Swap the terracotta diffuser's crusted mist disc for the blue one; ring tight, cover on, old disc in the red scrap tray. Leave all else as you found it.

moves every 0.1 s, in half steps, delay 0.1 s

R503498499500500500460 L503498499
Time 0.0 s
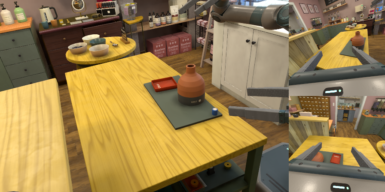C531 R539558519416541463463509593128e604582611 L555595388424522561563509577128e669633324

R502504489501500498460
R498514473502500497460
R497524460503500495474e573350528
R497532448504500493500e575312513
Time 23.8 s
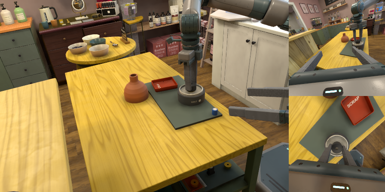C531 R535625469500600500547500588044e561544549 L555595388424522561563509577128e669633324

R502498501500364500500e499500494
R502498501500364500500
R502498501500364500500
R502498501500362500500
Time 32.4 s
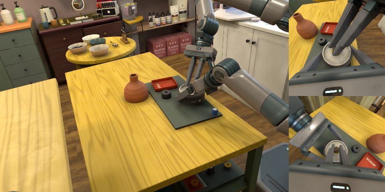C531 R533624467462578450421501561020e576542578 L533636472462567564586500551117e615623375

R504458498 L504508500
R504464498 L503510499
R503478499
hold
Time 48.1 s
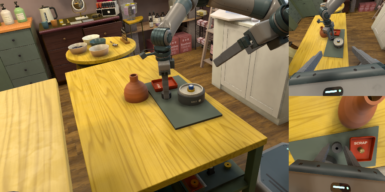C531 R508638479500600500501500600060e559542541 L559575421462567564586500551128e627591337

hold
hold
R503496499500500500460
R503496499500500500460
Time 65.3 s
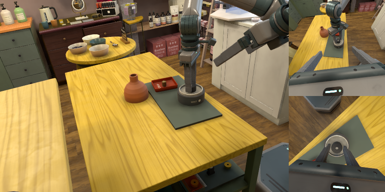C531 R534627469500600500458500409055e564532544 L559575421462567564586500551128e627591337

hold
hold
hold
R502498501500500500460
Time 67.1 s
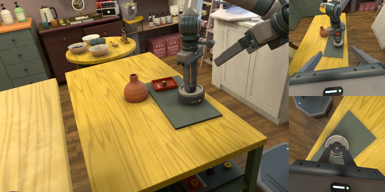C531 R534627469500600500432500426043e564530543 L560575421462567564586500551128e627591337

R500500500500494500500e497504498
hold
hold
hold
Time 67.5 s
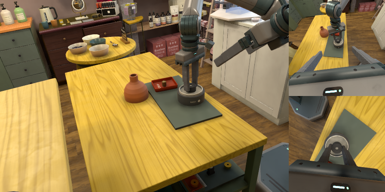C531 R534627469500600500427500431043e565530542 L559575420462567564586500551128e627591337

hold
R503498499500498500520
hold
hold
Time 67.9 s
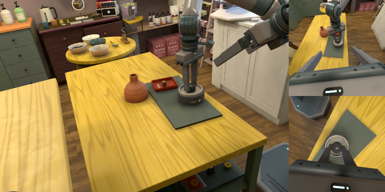C531 R534627469500600500430500429054e565530543 L559575420462567564586500551128e627591337

R503492499500498500500
R502470501501488503500
R497444501500472504500
R485426505499442509500
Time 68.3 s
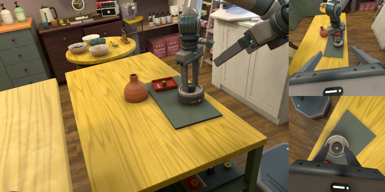C531 R534626469500600500431500427063e565529543 L559575420462567564586500551128e627591337

R469422508499412513500
R454430516498390518500e506510535
R445444519501380520500e501522539
R442458520503378521500e498528537
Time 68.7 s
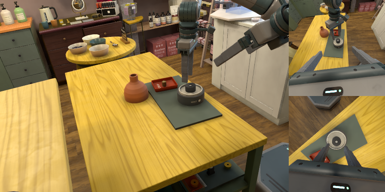C531 R530613470494600498468496405063e568527548 L559575420462567564586500551128e627591337

R440466519506376523500e498528532
R441472517509378527500e498528529
R444476516510378528500e499528531
R446482518514378530500e498530529
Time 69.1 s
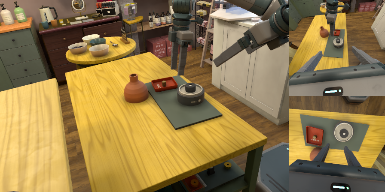C531 R519607473485598492538499408063e568532554 L559575421462567564586500551128e627591337

R447484516516378531500e500522526
R447486516519380534500e506508520
R447486516522382536500 L503500499
R449488517524382537500
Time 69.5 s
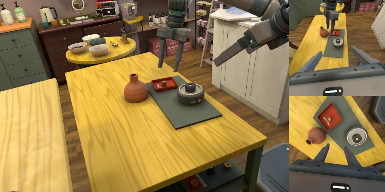C531 R510605476475596486588516455063e568535560 L559575421462567564586500551128e627591337

R449490517526382538500e507504519
R447492516529384540500
R447492516530386543500e506502516
R447492516533386545500e505508515
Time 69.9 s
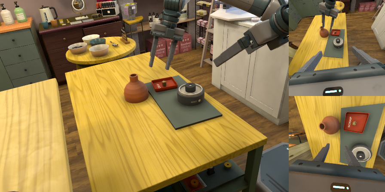C531 R501603479467592479590537523063e570536564 L559575421462567564586500551128e627591337

R445494515535388546500
R443496518535390549500e503510514
R440498519537392550500e500516514
R440500519538394553500
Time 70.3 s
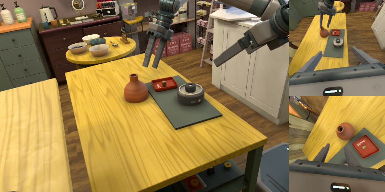C531 R491603481460587472545545577063e571537567 L559575421462567564586500551128e627591337

R438504519539396554500
R435512520541402555500e491530506
R431518522541406555500e487532501
R440528519537420550500e489522495
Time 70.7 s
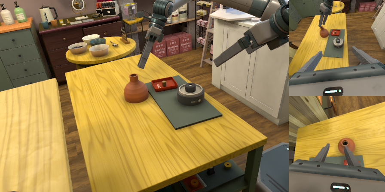C531 R480604485453581464479529593063e571542570 L559575421462567564586500551128e627591337

R454534516531436541500e487524494
R473528509519460526500e490518494
R488516504510480514500
hold
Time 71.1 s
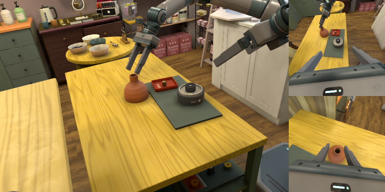C531 R471609488450576459439503579063e570545570 L559575421462567564586500551128e627591337

hold
R504496500
hold
hold
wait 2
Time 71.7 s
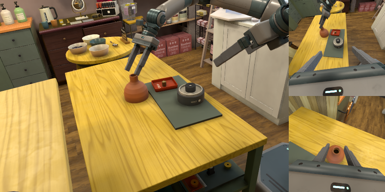C531 R470610488449576459437500578063e569546570 L559575421462567564586500551128e627591337

hold
R504516500
R504534500
R504546500
R503540499e492508490
R503526499
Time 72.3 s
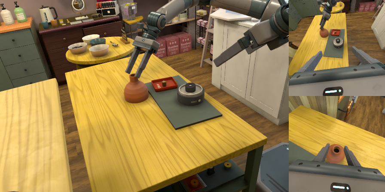C531 R471614488449576459437500578063e569547570 L559575421462567564586500551128e627591337

hold
hold
hold
R503496499499500502460
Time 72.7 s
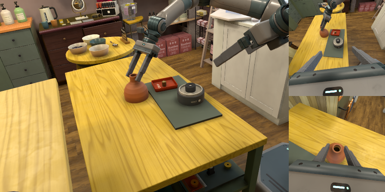C531 R471618488449576459437500578063e569547570 L559575421462567564586500551128e627591337

R503496499499500502460
R504496500500500500460
R503496499500500500490
R503494499500500500490
R503482499500500500490
R504462500500502500500
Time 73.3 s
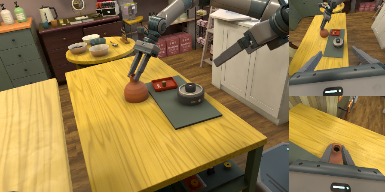C531 R471618488449575458437500578038e569547570 L559575421462567564586500551128e627591337

R512430496499504502500
R525402490501506503500
R550386482501508503500
R572388477500512500500
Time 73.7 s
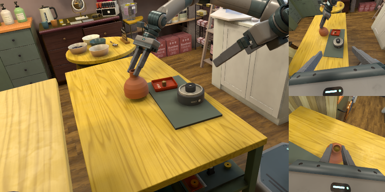C531 R472610488448575459438500579038e571543571 L559575421462567564586500551128e627591337

R593404470500514500500
R606420464500516500500
R616438460500516500500
R622452457500516500500
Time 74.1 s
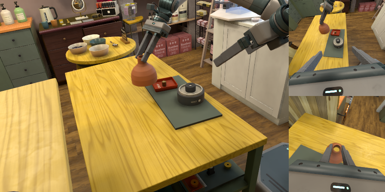C531 R485594484445575464445500583038e577531572 L559575421462567564586500551128e627591337

R627466458500516500500
R631478456500516500500e524452485
R632490457500516500500
R632502457498516499500
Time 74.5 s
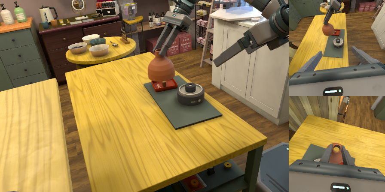C531 R505587477442575469453499588038e584521572 L559575421462567564586500551128e627591337

R625514457498512499500
R613528461498510499500
R582540472500506500500
R554544482500504500500e480500468
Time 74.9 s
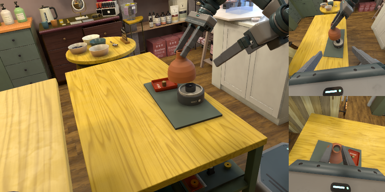C531 R526589470439575474460500592038e586514567 L559575421462567564586500551128e627591337

R526532493e480510480
hold
hold
hold
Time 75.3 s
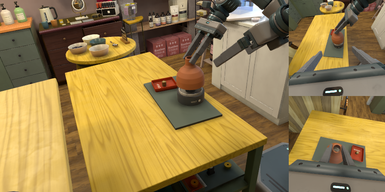C531 R532595468439575475462500593038e584514563 L559575421462567564586500551128e627591337

R504496500500500500500
hold
R503502499
R501514498
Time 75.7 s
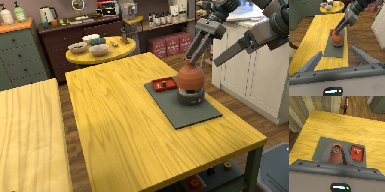C531 R532596468439575475462500593038e584514564 L559575421462567564586500551128e627591337

R501526498
R503532499
R503532499
R506526499
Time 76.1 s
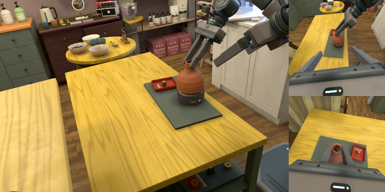C531 R532600468439575475462500593038e582516563 L559575421462567564586500551128e627591337

R504518498
R506516499
R503510499
hold
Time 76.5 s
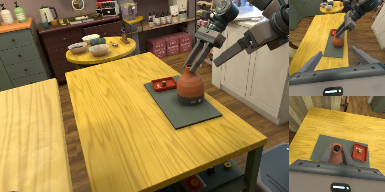C531 R532604468439575475462500593038e580517561 L559575421462567564586500551128e627591337

hold
R502504501
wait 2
R502502501500500500540
R502498501
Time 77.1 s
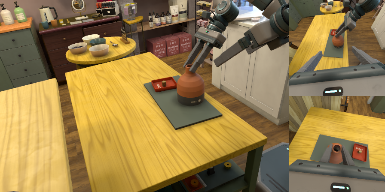C531 R532604468439575475462500593038e580518561 L559575420462567564586500551128e627591337

hold
R504490500
R511474502e508494503
R518454505e520484510
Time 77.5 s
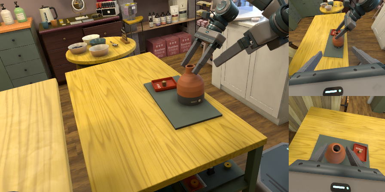C531 R532604468439575475462500593078e580517561 L559575421462567564586500551128e627591337

R527426510e537470519
R535406513e550460525
R536402514e553460525
R535416513e547468523
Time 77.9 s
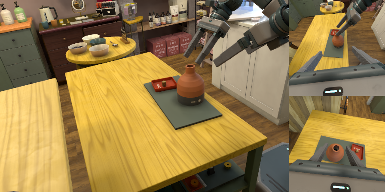C531 R536592469439575475462500593078e585513565 L559575421462567564586500551128e627591337

R523446508e528482511
R514474504e512492503
Re500498496
hold
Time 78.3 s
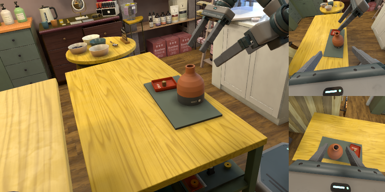C531 R539583471439575475462500593078e592509569 L559575421462567564586500551128e627591337

R503498499
hold
hold
hold
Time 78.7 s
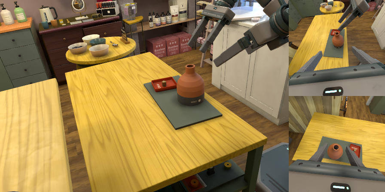C531 R539583471439575475462500593078e592509568 L559575421462567564586500551128e627591337

hold
hold
hold
hold
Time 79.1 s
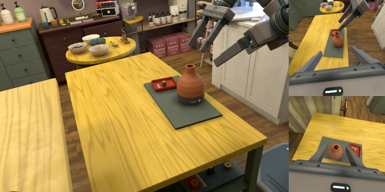C531 R539583471439575475462500593078e592509568 L559575421462567564586500551128e627591337

done
